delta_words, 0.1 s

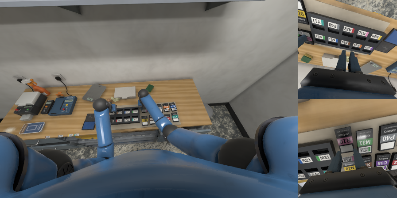R -39 801 409, 0 100 0, 100 0 9, 37. L -269 686 329, -4 96 29, -99 0 -14, 13. Base. Camera 869, 0 84 54, 100 0 0

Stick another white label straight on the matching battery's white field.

R right 0 tipaway 0 close 4 L right 1 B500500500
